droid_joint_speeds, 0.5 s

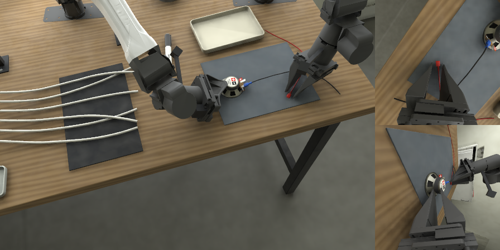R joints 33 56 69 19 33 41, 415 124 809, -19 88 -44, -9 43 90, 15. L joints -15 18 116 38 69 115, 443 302 797, 23 -32 -92, -79 -62 2, 23. Camera 942 31 1522, -50 0 -86, 7 100 -4

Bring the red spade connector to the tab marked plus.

[0.00, 0.00, 0.00, 0.00, 0.00, 0.00, 0.81, 0.00, 0.00, 0.00, -0.01, 0.00, -0.01, 1.00]
